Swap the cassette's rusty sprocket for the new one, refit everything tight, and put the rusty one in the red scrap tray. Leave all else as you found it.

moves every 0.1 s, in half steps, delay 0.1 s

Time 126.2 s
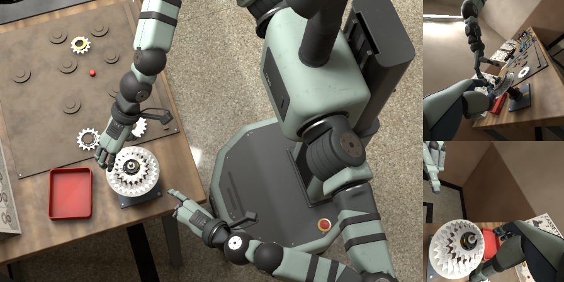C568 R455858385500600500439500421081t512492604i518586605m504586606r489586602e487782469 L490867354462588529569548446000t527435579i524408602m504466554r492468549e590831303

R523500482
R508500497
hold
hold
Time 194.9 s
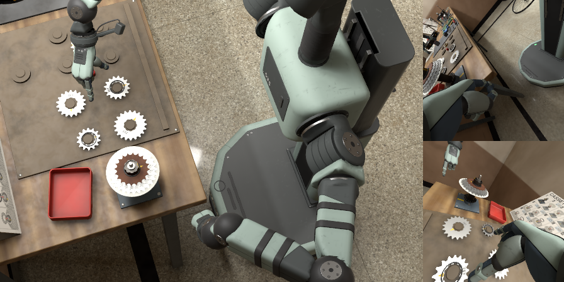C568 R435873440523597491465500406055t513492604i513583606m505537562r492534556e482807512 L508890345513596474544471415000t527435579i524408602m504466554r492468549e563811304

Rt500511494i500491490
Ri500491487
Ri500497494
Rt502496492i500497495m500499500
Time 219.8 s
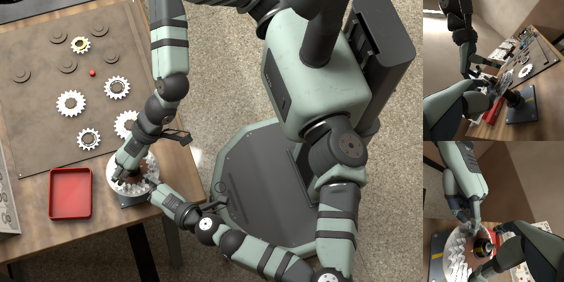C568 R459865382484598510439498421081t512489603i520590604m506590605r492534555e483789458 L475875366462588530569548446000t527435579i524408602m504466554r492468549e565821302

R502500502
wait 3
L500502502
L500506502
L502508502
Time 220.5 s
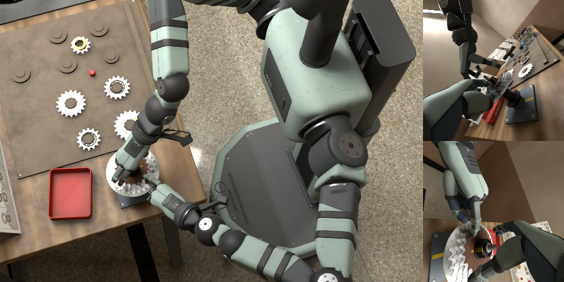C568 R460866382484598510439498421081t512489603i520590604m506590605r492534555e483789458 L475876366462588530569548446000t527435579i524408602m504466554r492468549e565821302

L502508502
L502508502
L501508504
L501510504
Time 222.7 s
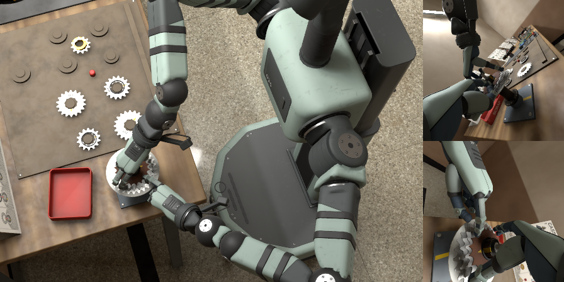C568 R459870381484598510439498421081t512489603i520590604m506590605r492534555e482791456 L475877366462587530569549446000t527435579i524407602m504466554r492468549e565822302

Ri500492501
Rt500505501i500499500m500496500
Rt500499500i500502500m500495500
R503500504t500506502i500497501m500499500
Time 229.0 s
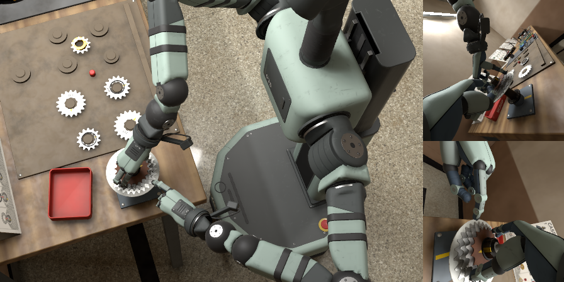C568 R460870381484598510439498421078t512494604i520584606m505584605r492535550e482791457 L484871359462588530569548446000t527435579i524409602m504466554r492468549e583825301

R500500502 L537478476
L520488489
Rt501507501i500496500
hold
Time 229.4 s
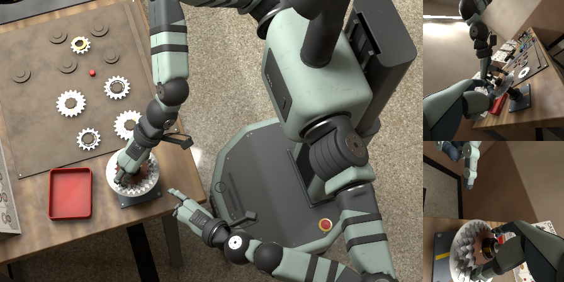C568 R460870381484598510439498421076t512495604i520583606m505584605r492535550e482791457 L491867355462587530569548446000t527435579i524408602m504466554r492468549e590829302

hold
hold
hold
L500500500
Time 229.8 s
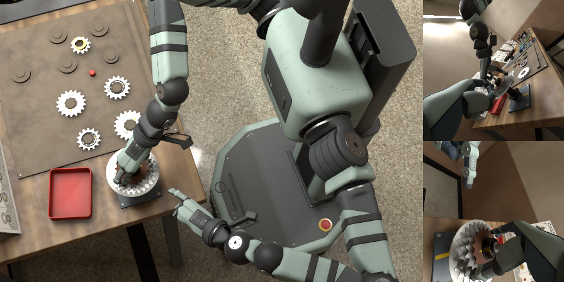C568 R460870381484598510439498421075t513495604i520581607m505584605r492535550e482791457 L490867355462588530569548446000t527435579i524408602m504466554r492468549e590829302

hold
hold
L500498502
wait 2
R500500502500500500500
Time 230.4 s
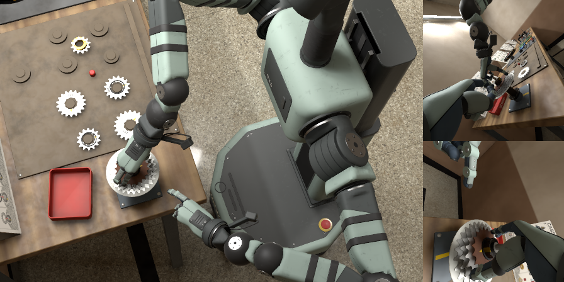C568 R460870381483598510439498421075t513495604i520580607m505584605r492535550e482791457 L490867354462588530569548446000t527435579i524408602m504466554r492468549e590829302

hold
R500500502
hold
Rt500506501i500501499
Rt500502501i500505498m500502500r500500502
Rt500497500i500508498m500505500r500499504
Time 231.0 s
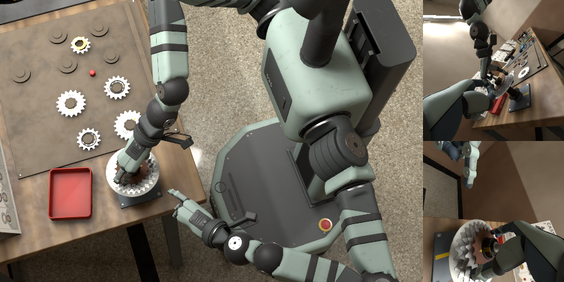C568 R460870382483598510439498421074t513495604i520580607m505584605r492535550e482791457 L490867354462588530569548446000t527435579i524408602m504466554r492468549e590829302

Rt500495499i500509497m500506500r500499505
Rt500495499i501509497
hold
hold
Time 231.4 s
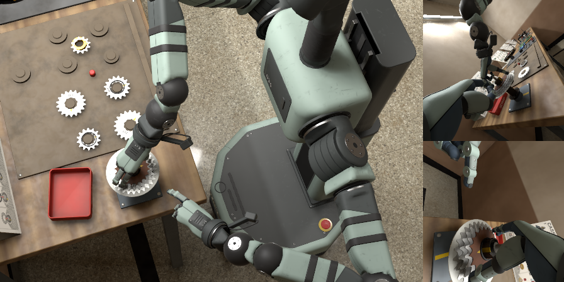C568 R459870381484598510439498421081t513489603i520587605m506589605r492534555e482791457 L490867354462588530569548446000t527435579i524408602m504466554r492468549e590829302

Ri500502499
hold
hold
R500496502495500495500 L482504515
R499494504492500489500 L464510530
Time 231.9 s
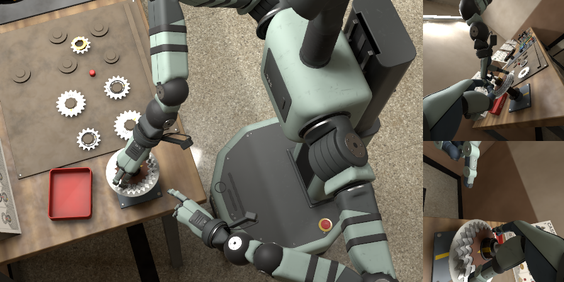C568 R460870381484598510439498421081t513489603i520586605m506590605r492534555e482791457 L490867355462588530569548446000t527435579i524408602m504466554r492468549e588828302

L454514540
L452516542
L463518534
L474520525
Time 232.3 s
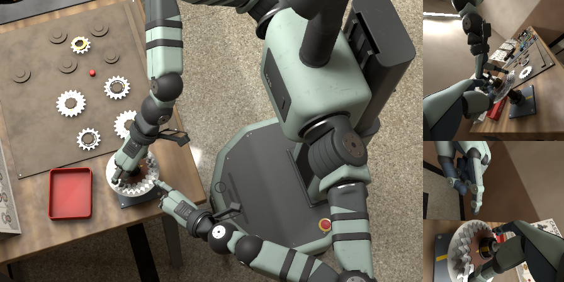C568 R459870382488599507439498421081t513489603i520586605m506590605r492534555e481792459 L480871363462588530569548446000t527435579i524408602m504466554r492468549e572821301

L481520519
L483520517
L490512512
hold
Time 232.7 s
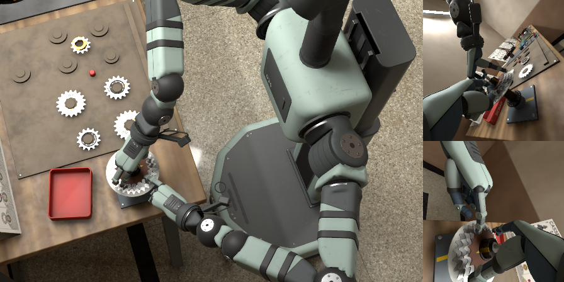C568 R460869381488599507439498421081t513489603i520586605m506590605r492534555e481792459 L475875366462588530569548446000t527435579i524408602m504466554r492468549e566820302

hold
hold
hold
hold
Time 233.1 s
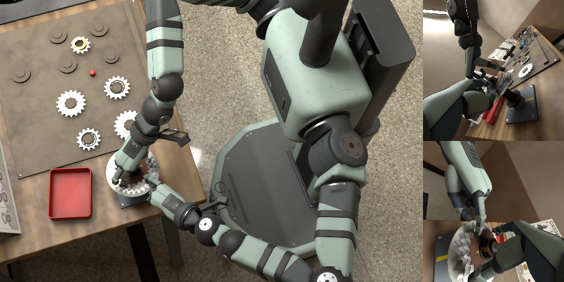C568 R460869382488599507439498421081t513489603i520586605m506590605r492534555e481792459 L475875366462588530569548446000t527435579i524408602m504466554r492468549e565820302

L501498504
hold
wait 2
L503502504
L503506504
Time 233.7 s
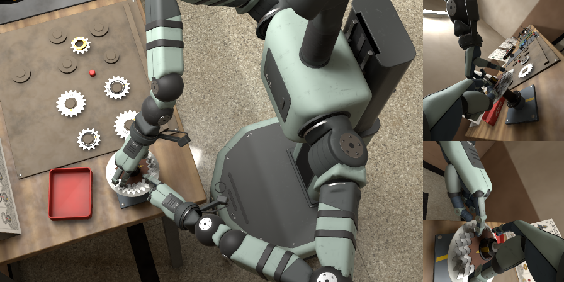C568 R459869382488599507439498421081t513489603i520586605m506590605r492534555e481792459 L475875366462588530569548446000t527435579i524408602m504466554r492468549e565820302

L502508502
L500508502
L500508502
L500510502
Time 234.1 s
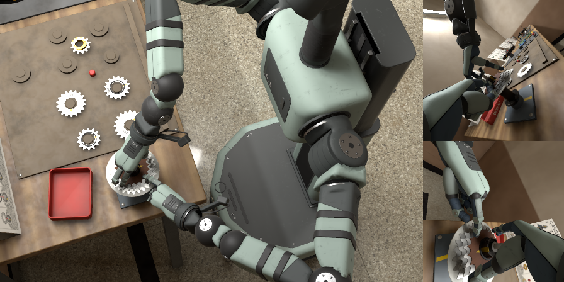C568 R459869382488599507439498421081t513489603i520586605m506590605r492534555e481792459 L475877367462588530569548446000t527435579i524407602m504466554r492468549e564821302

L502510502
L502512502
Ri500504499 L501496504
hold
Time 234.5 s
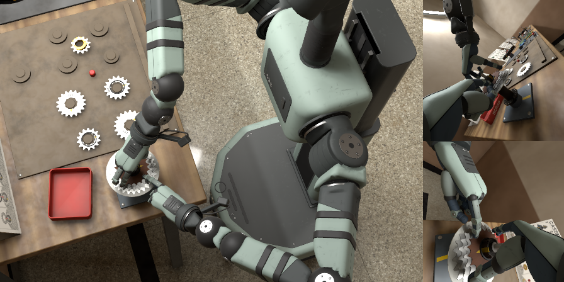C568 R460869381488599507439498421081t513489603i520586605m506590605r492534555e481792459 L475878366461587530569549447000t527435579i525404600m504466554r492468549e564821302

Li499504502
L500500502i499504502
hold
hold
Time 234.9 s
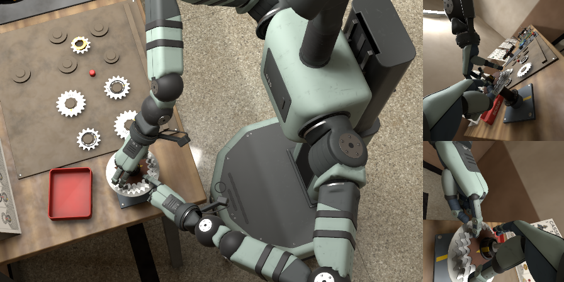C568 R459869382488599507439498421081t513489603i520590604m506590605r492534555e481792459 L475877367462587530569549446000t527435579i524407602m504466554r492468549e564821302

R500502502
R500506502
Li500503501
hold
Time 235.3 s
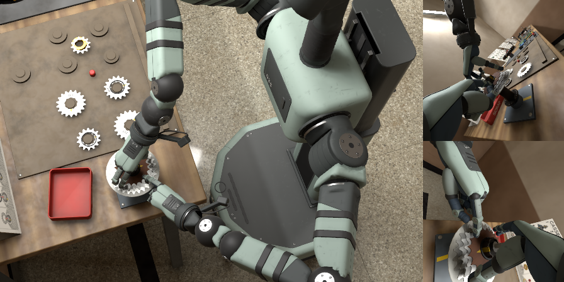C568 R459870382488599507439498421081t513489603i520590604m506590605r492534555e481792459 L475877367462587530569549446000t527435579i524407602m504466554r492468549e564821302

hold
Rt500504501i500494501m500496500
Rt500505501i500492501m500495500
Ri500493501m500495500
Rt500503501i500499501m500499500 Li499503501
Rt500507502i500497501m500498500
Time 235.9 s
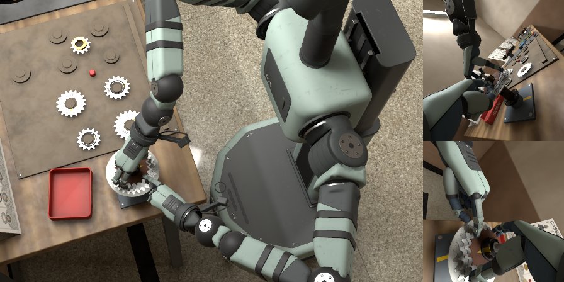C568 R459870381488599507439498421081t513492604i520585605m505586605r492534555e481792459 L475877366462587530569549446000t527435579i525407602m504466554r492468549e564821302

Rt500509502i500495501r500500498 Li499504501
Rm500497501
Rr500500497
L502502502
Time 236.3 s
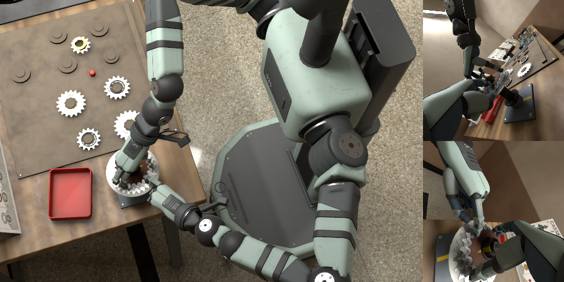C568 R459870382488599507439498421080t513493604i520585605m505586606r492534553e481792459 L475877367462587530569549446000t527435579i524408602m504466554r492468549e564821302

Ri499495501r500500498
hold
Rm500497500r500501498
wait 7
L500498502i500504502
L500494502
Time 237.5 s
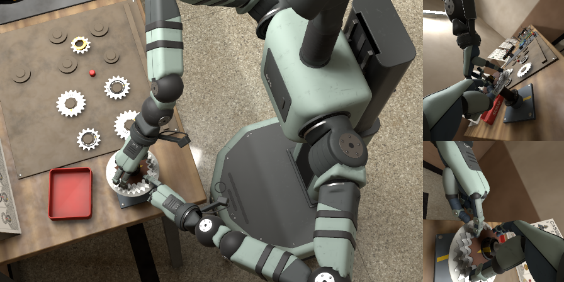C568 R459870381488599507439498421080t513493604i520585605m505586605r492535550e481792459 L475877367462587530569549446000t527435579i524408602m504466554r492468549e564821302

L502492502
L502490502
L504488501
L508488497i500501500
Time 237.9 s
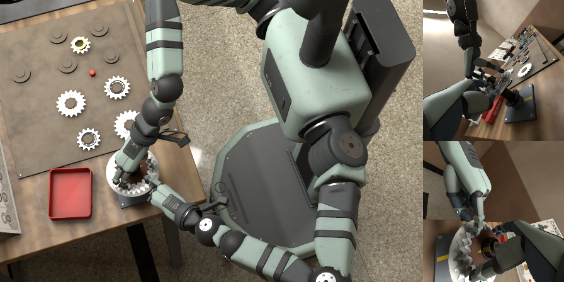C568 R459870381488599507439498421080t513493604i520585605m505586605r492535550e481792459 L475876366462588530569548446000t527435579i524410603m504466554r492468549e565820302

L520484487i500498499
L535478476i500497498
L549474466i500497499
L556470460
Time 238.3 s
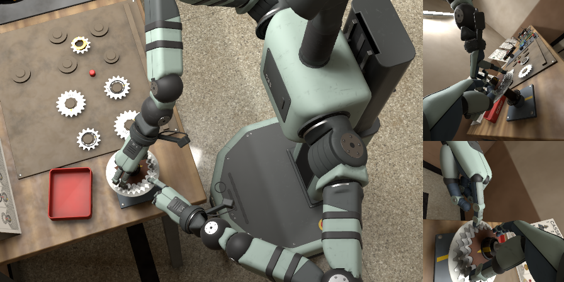C568 R459870381488599507439498421080t513493604i520585605m505586605r492535550e481792459 L480872362462588530569548446000t527435579i524409602m504466554r492468549e577823301

L551472465
L539480476
R501500504 L520488489
Ri500496501
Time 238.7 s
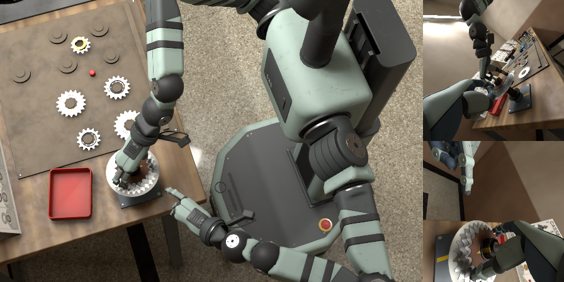C568 R460870381488599507439498421076t513496605i520584605m505586605r492535550e481792459 L490867355462587530569549446000t527435579i524408602m504466554r492468549e590829302

L500498502
hold
R502498502
hold
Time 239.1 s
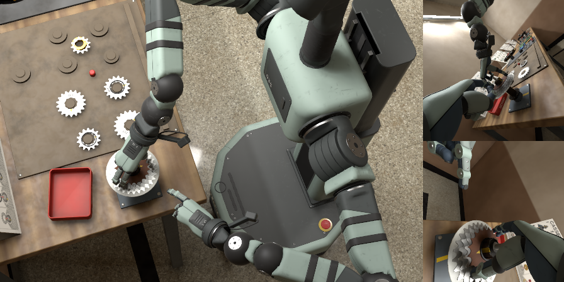C568 R459870381488599507439498421076t513496605i520584605m505585605r492535550e481792459 L490867355462588530569548446000t527435579i524408602m504466554r492468549e590829302

R503500504t500504501
Rm500498500
hold
Rt500501500i500498501m500499500
Rt500495499i500502500m500502500r500499503
Rt500491498i500505499m500504500r500499505
Rt500491498m500504500
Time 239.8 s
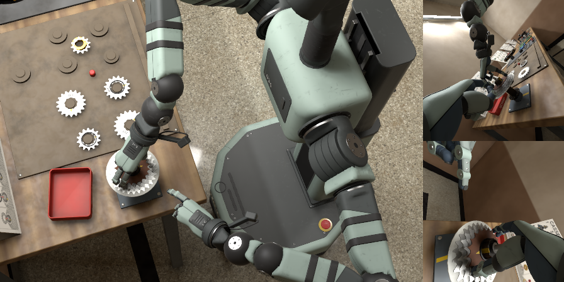C568 R459870381488599507439498421076t512497605i520585605m505586605r492534551e481792459 L490867355462588530569548446000t527435579i524408602m504466554r492468549e590829302

Rt501493498i500503499r500500503
Rt500497499
R500498502t500499500
hold
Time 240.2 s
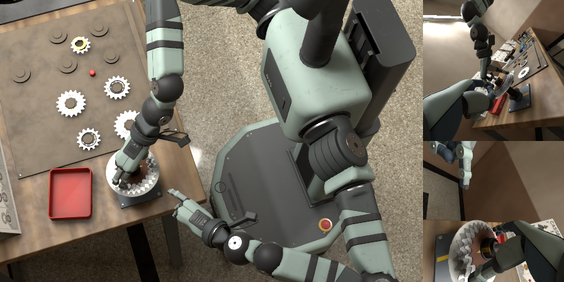C568 R459870381488599507439498421081t513489603i520589604m506589605r492534555e481792459 L490867355462588530569548446000t527435579i524408602m504466554r492468549e590829302

hold
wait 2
R501488504 L484504517
R503480504 L464510530
R501486504 L454514540
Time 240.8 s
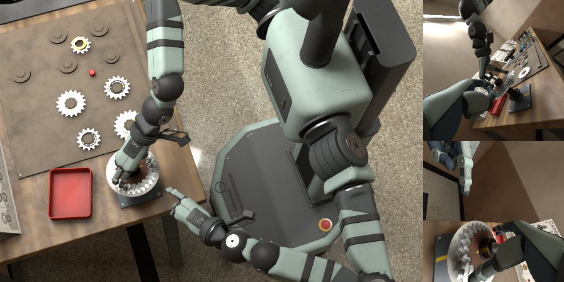C568 R460868381488599507439498421081t513489603i520589604m506589605r492534555e482791460 L486868357462588530569548446000t527435579i524408602m504466554r492468549e584825301

L454516540
L463518534
L472518527
L479520520
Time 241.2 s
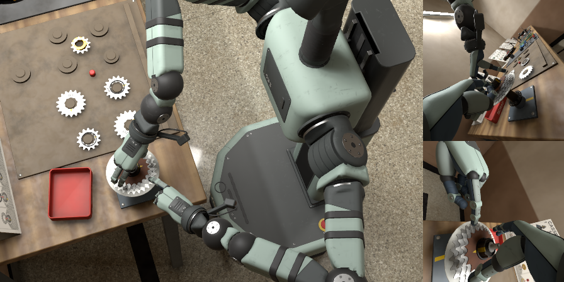C568 R459868382488599507439498421081t513489603i520589604m506589605r492534555e482791460 L478872364463588530569548446000t527435579i524408602m504466554r492468549e572820301

L483520517
L490512512
hold
hold
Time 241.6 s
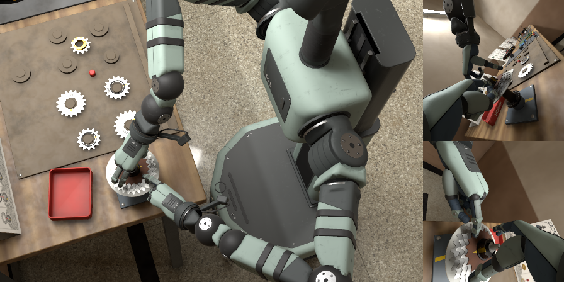C568 R459868382488599507439498421081t513489603i520589604m506589605r492534555e482791460 L475875367462588530569548446000t527435579i524408602m504466554r492468549e564819302

hold
hold
hold
Rt500498499i500503498m500502499r500500501
Rt500491496i499511495m499508496r500499511
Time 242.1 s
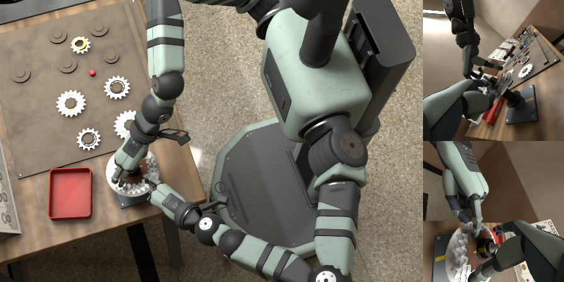C568 R459867382488599507439498421081t513489603i520590604m506590605r492534556e482791460 L475875366462588530569548446000t527435579i524408602m504466554r492468549e564819302

Rt500485491i498517489m499513492r498520535
Rt500483488i498517488m498514491r496553540
Rt499487489i498511490m499514490r496576519
Ri499506494m499510492r500561499
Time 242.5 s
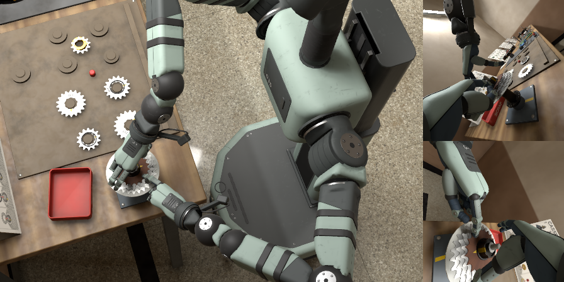C568 R459867382488599507439498421081t512472592i518608592m504605596r488579599e482791460 L475875366462588530569548446000t527435579i524408602m504466554r492468549e564819302

hold
Rt501499499r502510494
Rt501501501i500498501m500497502r501497502
R505498503499496496500t501505505i500495505m500493506r500492506
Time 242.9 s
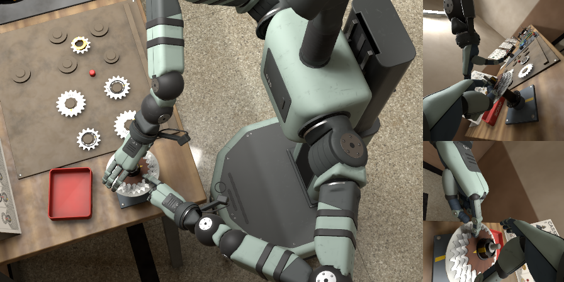C568 R459867382488599507439498421081t513469589i518610590m504610591r490610589e482791460 L475875366462588530569548446000t527435579i524408602m504466554r492468549e564819302

R507498505497494494500t500508507i500492507m500490508r500489508
R507498505497494494500t500510508i500490508m500489508r500489508
R507500505499494494500t500509506i500488508m500494504r500495503
R505500503499496496500i500493504m500494503r500495503
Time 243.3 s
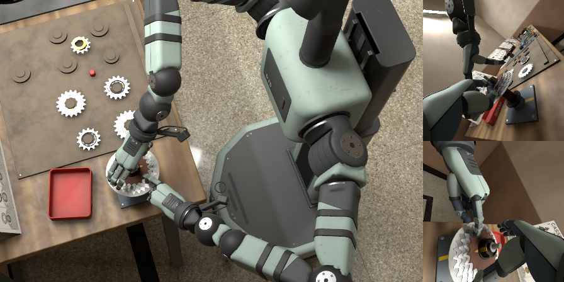C568 R461867382492600505442499419081t513477597i517601597m504600600r490598598e481791462 L475875367462588530569548446000t527435579i524408602m504466554r492468549e564819302

Rt500505503i500495503m500496503
R502498502t500499500m500498501
Rt500498498i500496502m500498501
Rt500498498i500499500
